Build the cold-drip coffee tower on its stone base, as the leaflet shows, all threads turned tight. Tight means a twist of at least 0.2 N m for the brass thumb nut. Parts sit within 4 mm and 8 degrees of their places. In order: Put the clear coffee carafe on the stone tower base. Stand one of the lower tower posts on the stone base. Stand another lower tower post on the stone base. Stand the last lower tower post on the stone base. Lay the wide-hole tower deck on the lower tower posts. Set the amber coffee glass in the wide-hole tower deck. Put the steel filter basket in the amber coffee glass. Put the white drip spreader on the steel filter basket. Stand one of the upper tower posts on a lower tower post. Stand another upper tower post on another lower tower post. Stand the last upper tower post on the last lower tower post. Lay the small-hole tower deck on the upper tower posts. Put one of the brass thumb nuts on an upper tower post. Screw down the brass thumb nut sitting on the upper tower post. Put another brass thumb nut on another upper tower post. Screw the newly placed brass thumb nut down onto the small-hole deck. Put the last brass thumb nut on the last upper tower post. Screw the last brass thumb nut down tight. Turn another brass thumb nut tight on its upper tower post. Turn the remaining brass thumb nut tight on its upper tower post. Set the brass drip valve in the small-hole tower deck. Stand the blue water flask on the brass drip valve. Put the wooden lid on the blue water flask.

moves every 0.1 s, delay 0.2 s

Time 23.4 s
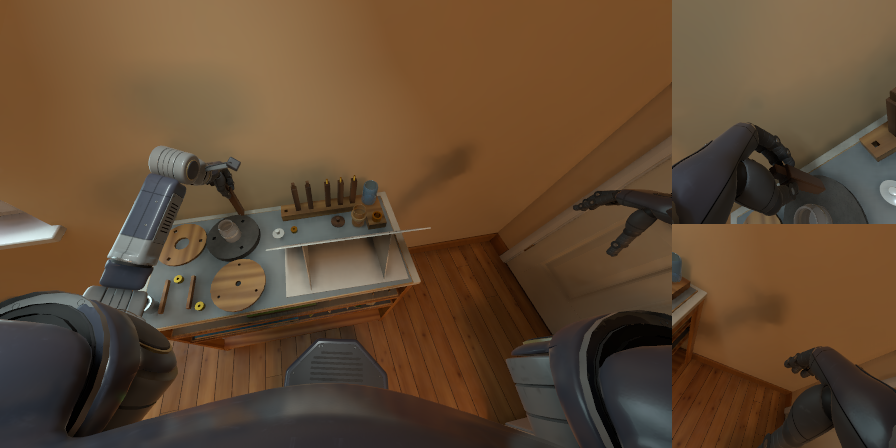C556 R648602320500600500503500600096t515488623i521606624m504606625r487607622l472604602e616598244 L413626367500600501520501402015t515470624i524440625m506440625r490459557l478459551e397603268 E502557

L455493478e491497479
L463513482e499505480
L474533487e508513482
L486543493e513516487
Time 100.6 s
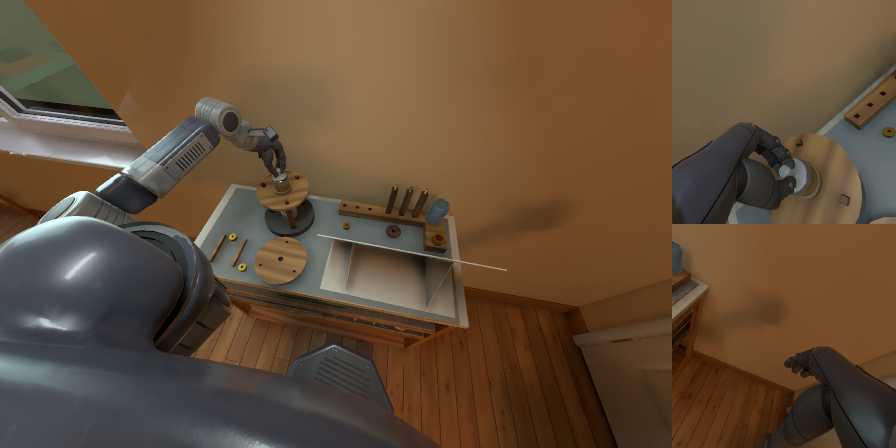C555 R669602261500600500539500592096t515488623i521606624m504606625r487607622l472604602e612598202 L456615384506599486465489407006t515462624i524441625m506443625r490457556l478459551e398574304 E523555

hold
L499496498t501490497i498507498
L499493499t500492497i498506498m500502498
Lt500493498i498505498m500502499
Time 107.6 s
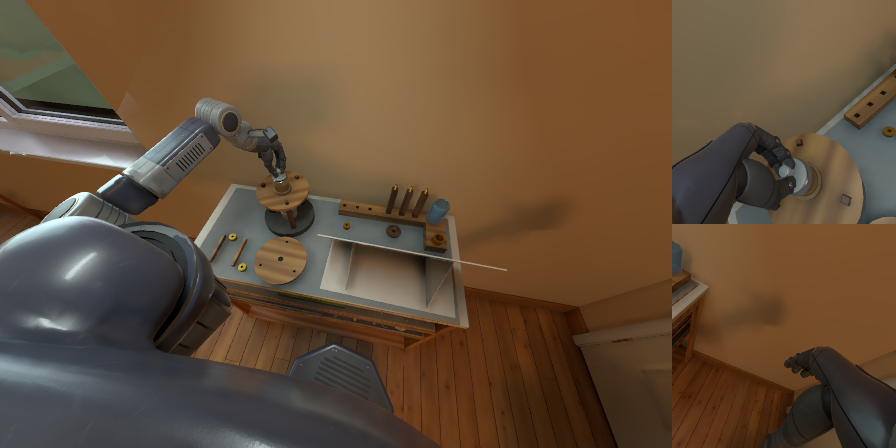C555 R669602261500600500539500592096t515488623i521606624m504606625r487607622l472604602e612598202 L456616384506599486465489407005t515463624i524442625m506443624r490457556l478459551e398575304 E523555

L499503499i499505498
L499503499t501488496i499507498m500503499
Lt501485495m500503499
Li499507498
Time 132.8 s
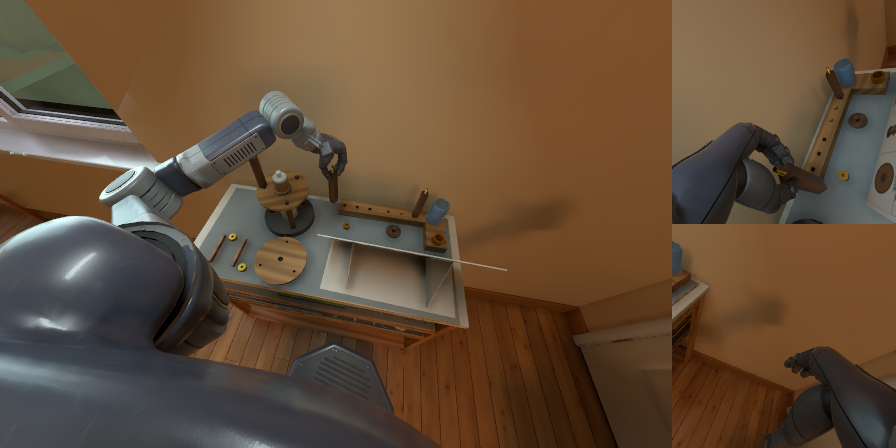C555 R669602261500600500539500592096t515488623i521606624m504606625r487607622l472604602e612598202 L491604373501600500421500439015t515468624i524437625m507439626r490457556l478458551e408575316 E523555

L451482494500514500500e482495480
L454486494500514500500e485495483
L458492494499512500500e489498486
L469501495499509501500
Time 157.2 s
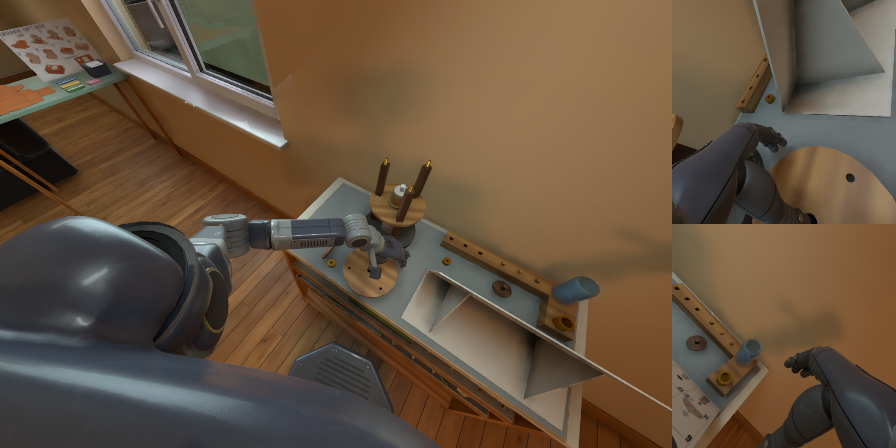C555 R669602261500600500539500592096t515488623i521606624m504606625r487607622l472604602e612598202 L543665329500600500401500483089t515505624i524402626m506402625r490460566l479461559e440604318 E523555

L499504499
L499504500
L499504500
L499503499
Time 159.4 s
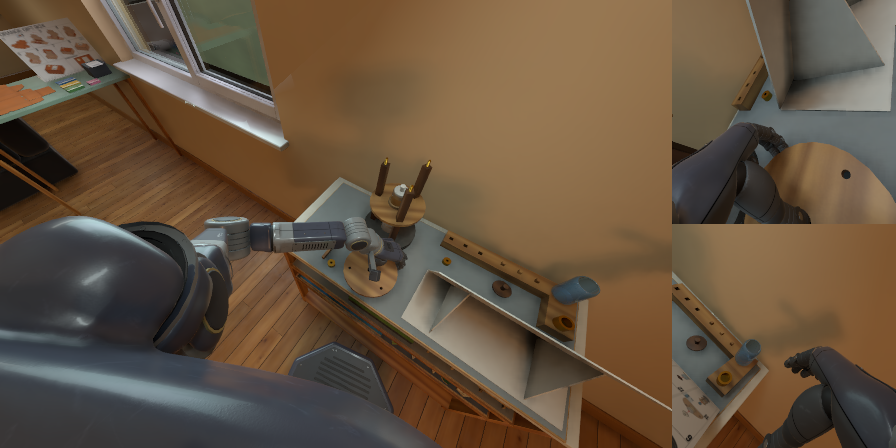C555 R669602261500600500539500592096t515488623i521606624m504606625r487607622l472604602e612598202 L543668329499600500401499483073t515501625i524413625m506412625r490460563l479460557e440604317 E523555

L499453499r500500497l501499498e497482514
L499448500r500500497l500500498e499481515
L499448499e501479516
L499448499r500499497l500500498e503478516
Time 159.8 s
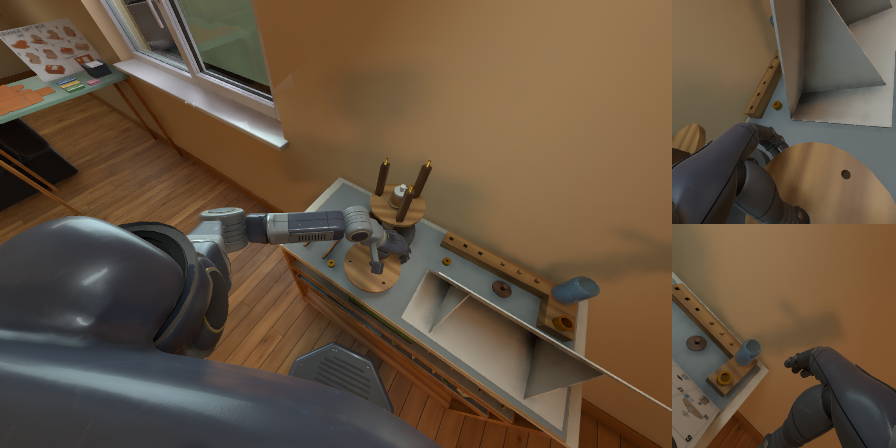C555 R669602261500600500539500592096t515488623i521606624m504606625r487607622l472604602e612598202 L543651329500600500402500483073t515501625i524413625m507413625r490460560l479459555e439598322 E523555

L499448499e504477516
L499448499e505475516
L499448499r499499499l500499499e507473516
L499448499e508473515
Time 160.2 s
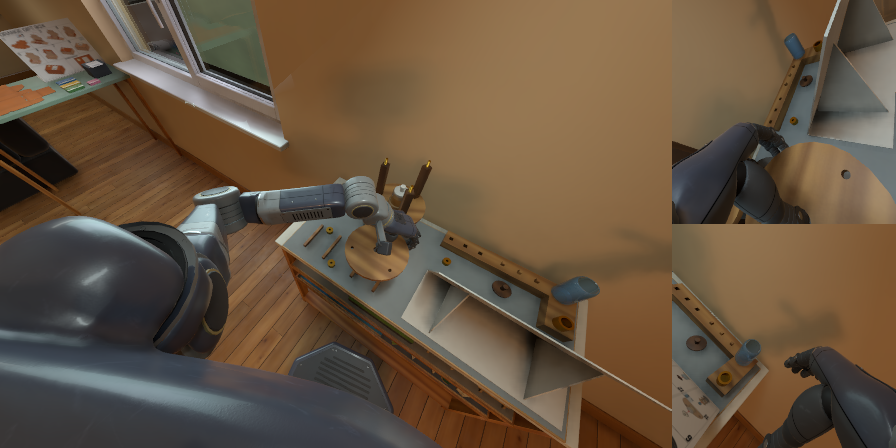C555 R669602261500600500539500592096t515488623i521606624m504606625r487607622l472604602e612598202 L543628329500600500401500483073t515501625i524413625m507413625r490459557l479459552e440588329 E523555

L499448500e509474513
L501449504500502500500r500499499l500499499e511471512
L504451509500504500500e514471511
L511459520500508500500e518476509
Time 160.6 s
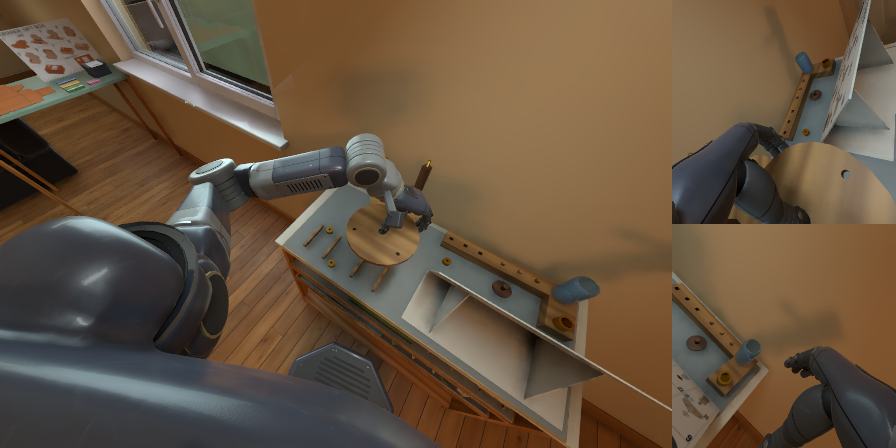C555 R669602261500600500539500592096t515488623i521606624m504606625r487607622l472604602e612598202 L543605329500600500401500483073t515501625i524413625m507413625r490458557l478458552e444575335 E523555

L518469531500513500500e524479508
L522479538500516500500
L523486541500516500500
L522490540500516500500
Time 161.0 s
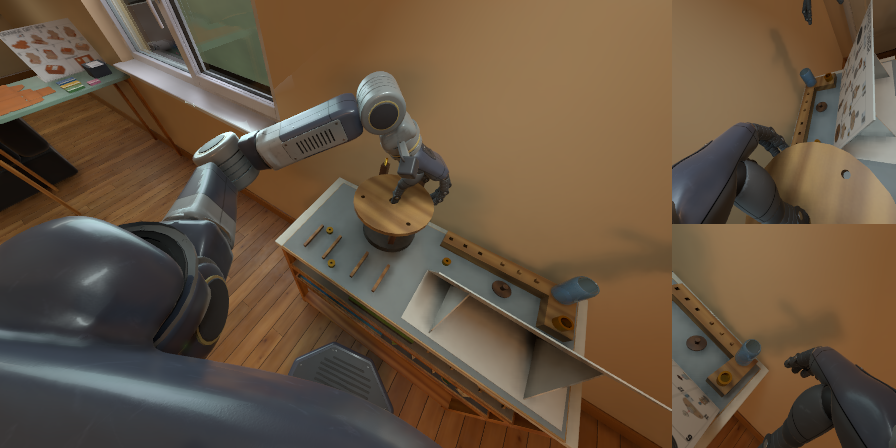C555 R669602261500600500539500592096t515488623i521606624m504606625r487607622l472604602e612598202 L551587342500600500400500502073t515501625i524413625m507413625r490458556l478458551e454566339 E523555

L521492539500516500500
L519499535501515500500
L516511530501512500500
L510519521501508500500e526494494
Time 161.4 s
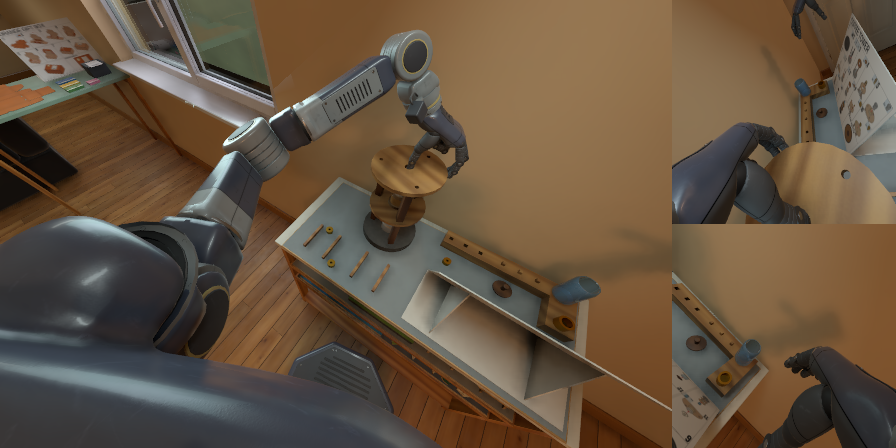C555 R669602261500600500539500592096t515488623i521606624m504606625r487607622l472604602e612598202 L560584357500600499403500524073t515501625i524413625m507413625r490458556l478458551e471560338 E523555

L503520509
L498514502
L497506500
hold
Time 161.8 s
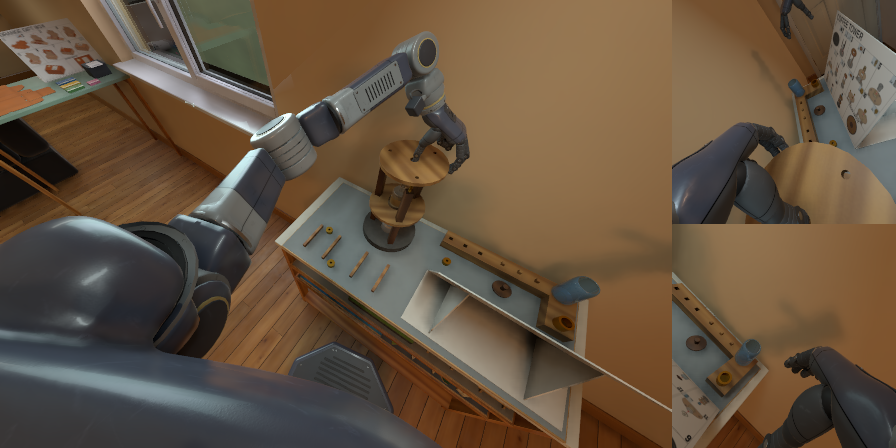C555 R669602261500600500539500592096t515488623i521606624m504606625r487607622l472604602e611598202 L564593365500600500406500533073t515501625i524413625m507413625r490458556l478458551e477561337 E523555

hold
hold
L497500499502500500500
L495500499503500500500
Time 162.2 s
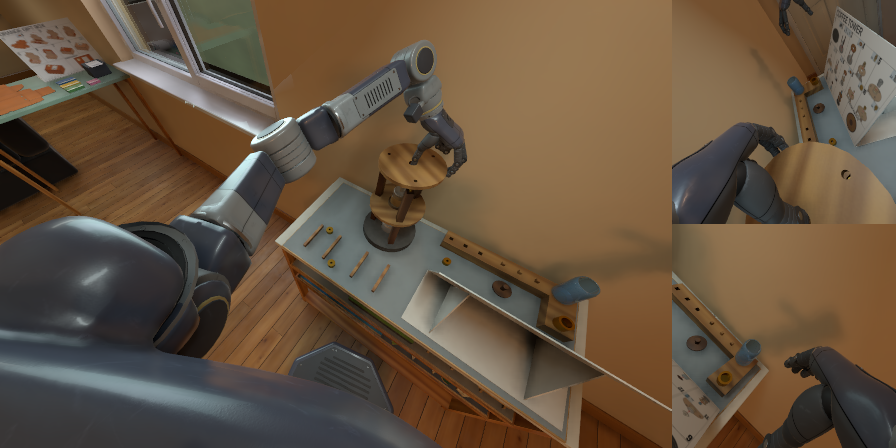C555 R669602261500600500539500592096t515488623i521606624m504606625r487607622l472604602e612598202 L564593365500600500406500533073t515501625i524413625m507413625r490458556l478458551e478561337 E523555

hold
hold
hold
hold
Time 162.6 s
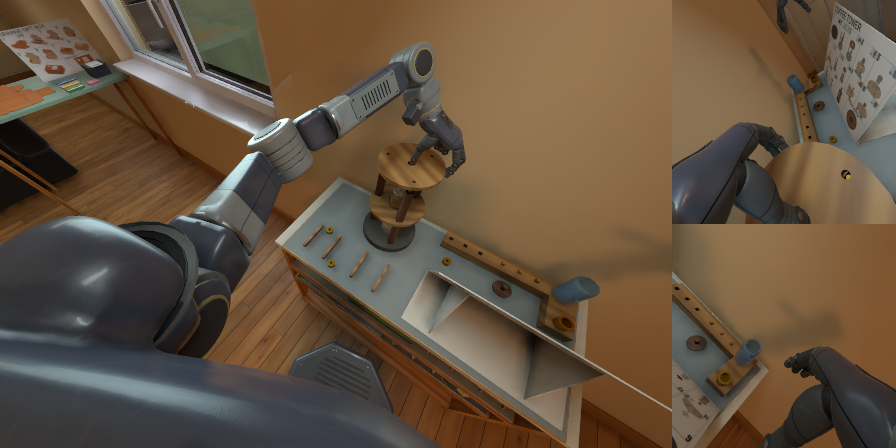C555 R669602261500600500539500592096t515488623i521606624m504606625r487607622l472604602e612598202 L563594365500600503406499533073t515501625i524413625m507413625r490458556l478458551e476562337 E523555

hold
L498500500
L498501500
L498502500
L498503499
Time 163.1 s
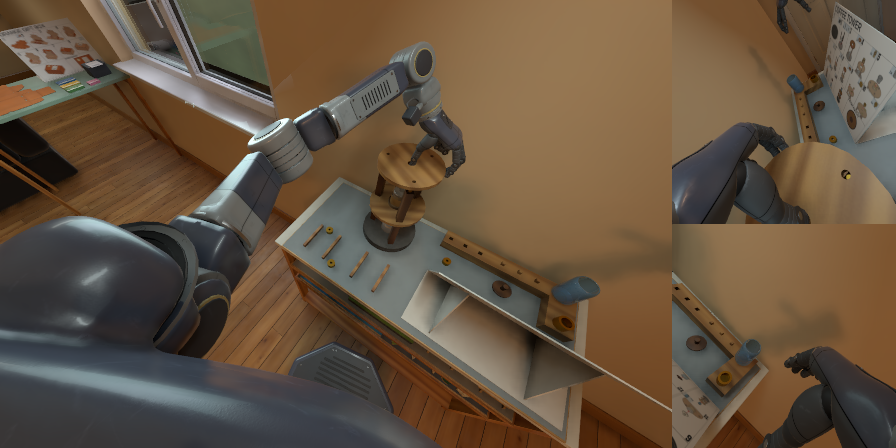C555 R669602261500600500539500592096t515488623i521606624m504606625r487607622l472604602e612598202 L563594365500600503406499533073t515501625i524413625m507413625r490458556l478458551e476562337 E523555

L499504499
L499504499
L498504499
L498503499500500501500
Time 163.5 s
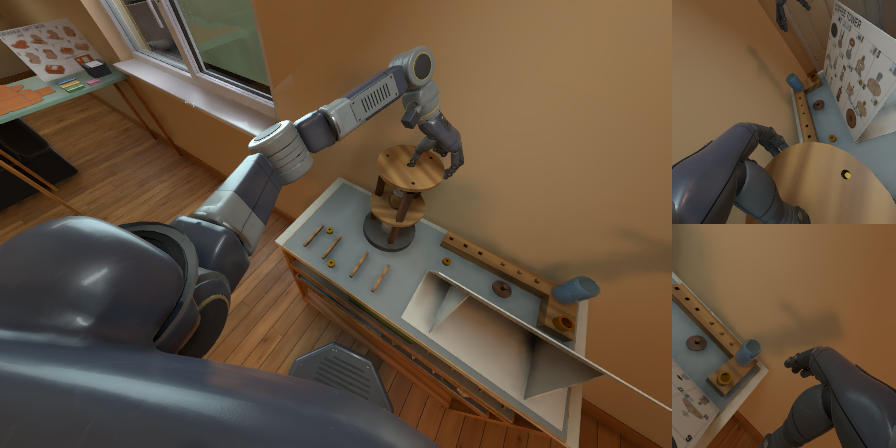C555 R669602261500600500539500592096t515488623i521606624m504606625r487607622l472604602e612598202 L563596365500600503406499533073t515501625i524413625m507413625r490458556l478458551e476563337 E523555

L498503499
L498503499
L498504499t502470499m499515497r500499500
L498504499
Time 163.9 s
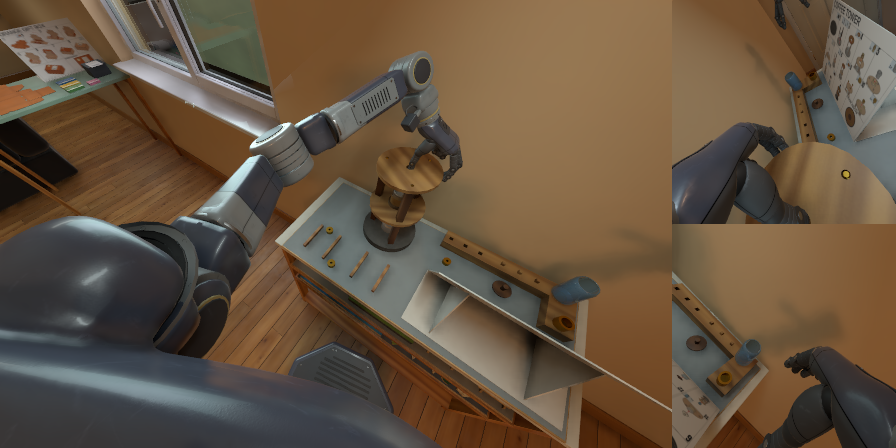C555 R669602261500600500539500592096t515488623i521606624m504606625r487607622l472604602e612598202 L563598365499600502406498533073t515501625i524413625m507413625r490458556l478458551e476564337 E523555

L498503499
L498502499
hold
hold
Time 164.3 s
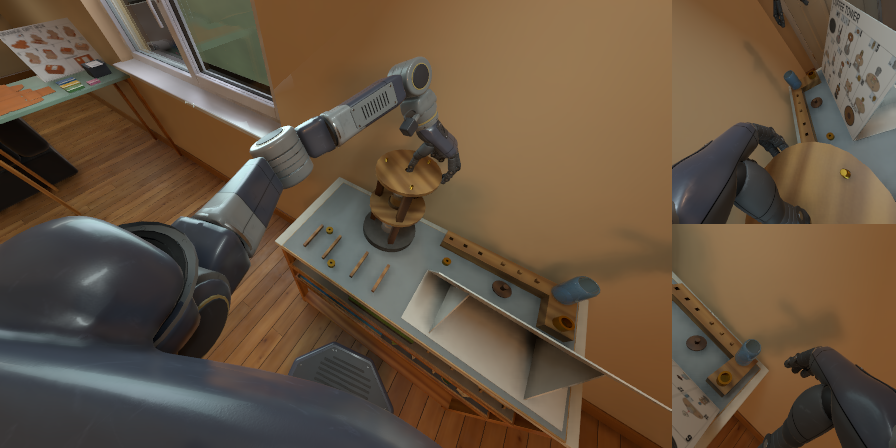C555 R669602261500600500539500592096t515488623i521606624m504606625r487607622l472604602e612598202 L563600365499600502406498533073t516501625i524413625m506413625r490457556l478458551e476565337 E523555

hold
hold
L498500499
L498501499
hold
hold
L498499499
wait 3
Lt500470499
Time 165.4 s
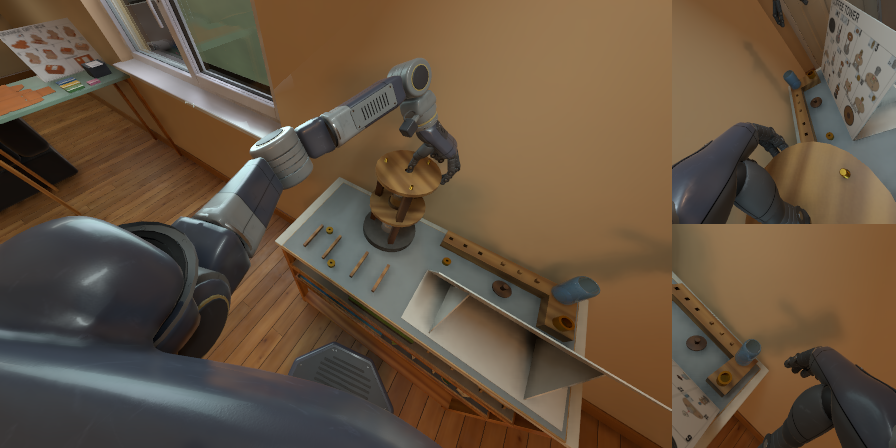C555 R669602261500600500539500592096t515488623i521606624m504606625r487607622l472604602e612598202 L563600365499600502406498533073t515501625i524413625m506413625r490457556l478458551e476565337 E523555

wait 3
Lt500479500i499511500m500511499
L498500499t500494501i500503500m500503500
Lt500501500i500499500m500499500
Lt500502500i500497500m500498500
L499501500t500502500i500496500m500497500
Lt500503500i500495500m500495500
Lt500505500i500492500m500490500r500500503l500500503
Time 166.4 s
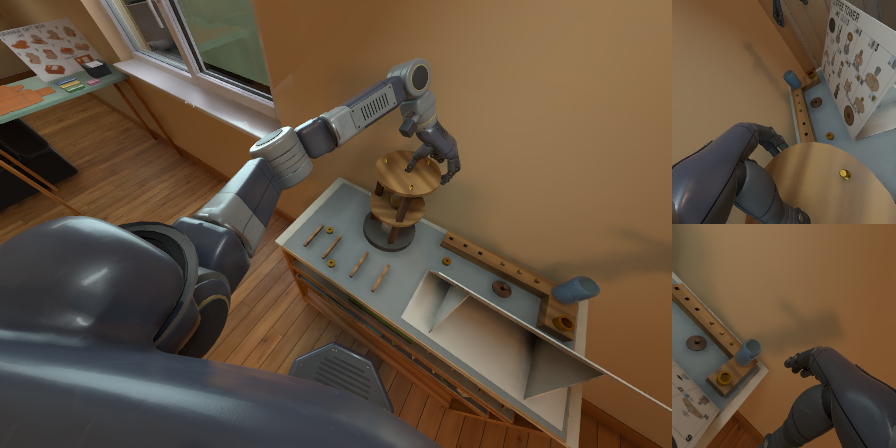C555 R669602261500600500539500592096t515488623i521606624m504606625r487607622l472604602e612598202 L563600365499600502406498533078t515504624i524411625m506411625r490457556l478458551e476565337 E523555

L498499499t500503500m500492500r500501504l500501504
Lt500502500r500502507l501503506
L498499499t500501500m500499500l500502503
Lr500500503
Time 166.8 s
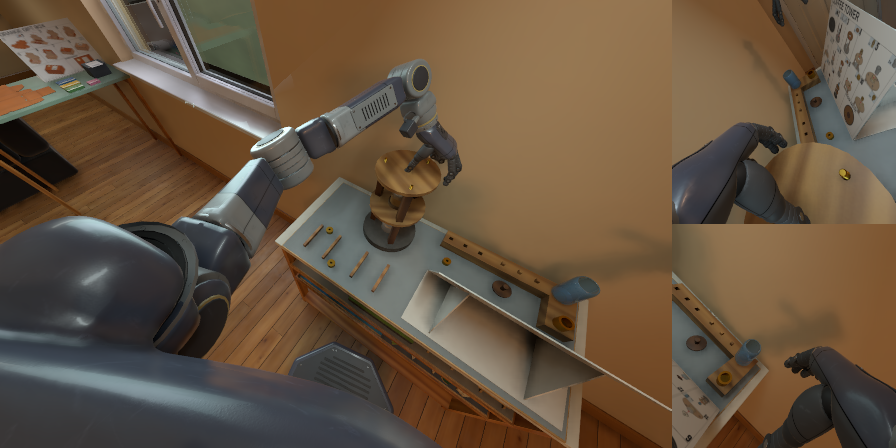C555 R669602261500600500539500592096t515488623i521606624m504606625r487607622l472604602e612598202 L563601365499600503406498533091t515508624i524402625m506402625r490458559l478458554e476565337 E523555

Lr500500502l500500502
L498496499t500502499r500500502
L498487499
L498481499l501500501
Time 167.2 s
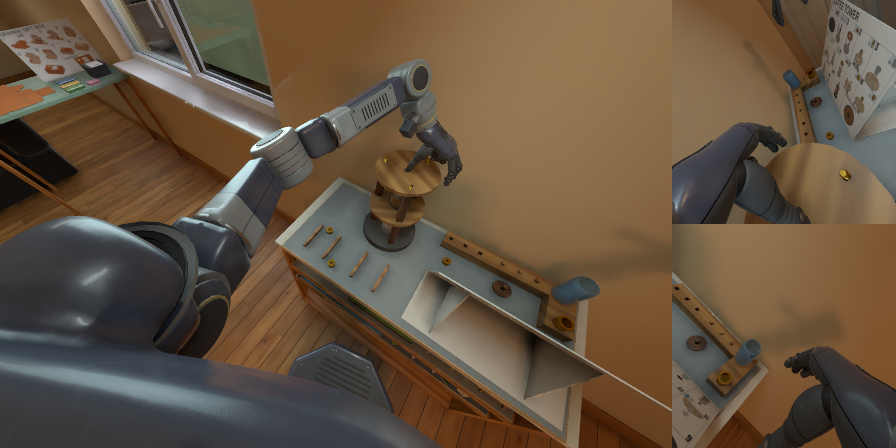C555 R669602261500600500539500592096t515488623i521606624m504606625r487607622l472604602e612598202 L563599365499600502406498533091t515508624i524402625m506401625r490459565l478460558e476565337 E523555

L499487499r500501501
Lt500498501
Lt500495501l500501501
hold
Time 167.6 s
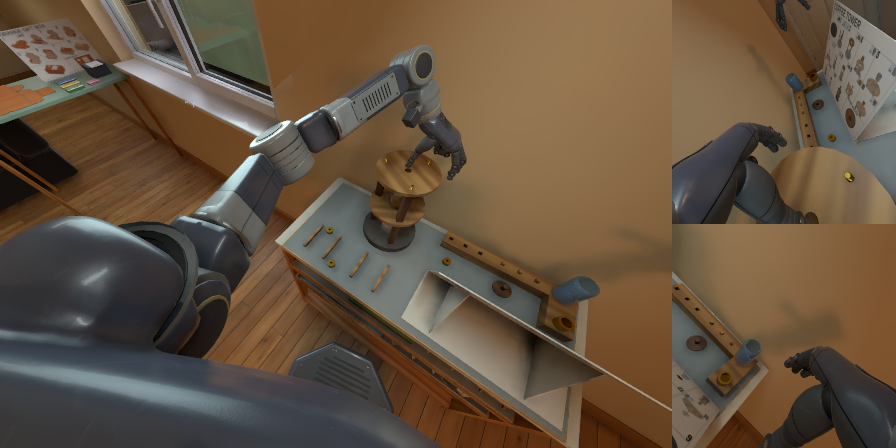C555 R669602261500600500539500592096t515488623i521606624m504606625r487607622l472604602e612598202 L563595365499600503406498533093t515509624i524402625m506401625r490460566l479460559e477563337 E523555

L498499499
Lt500501500i499498500m499508499
Lt500504500i496496500m499532491
Lt500506499i493494499m499546473
Lt500506499i493495499m500543459
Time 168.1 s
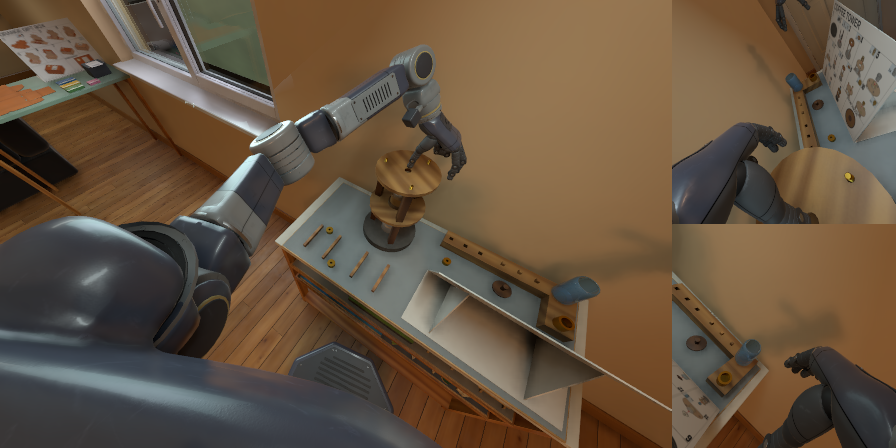C555 R669602261500600500539500592096t515488623i521606624m504606625r487607622l472604602e612598202 L563595365499600502406498533087t515506625i523401625m506406625r490460566l478461560e477563337 E523555

Li495497499m500523462
hold
Lm501503490
Lm501502495
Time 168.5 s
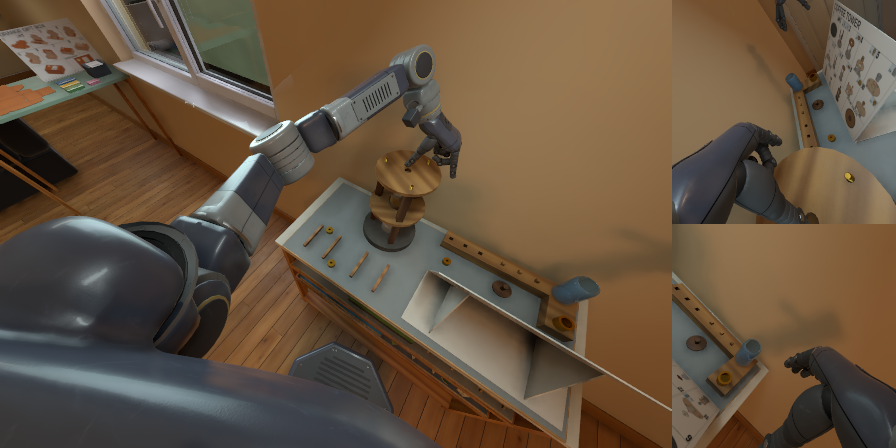C555 R669602261500600500539500592096t515488623i521606624m504606625r487607622l472604602e612598202 L563595365499600503406498533072t515512623i516395624m505455582r490460566l478461560e477563337 E523555

hold
Lm500500498
L496494499500499499500t500489502i500512502
L493483500500498499500t500484502i500517502
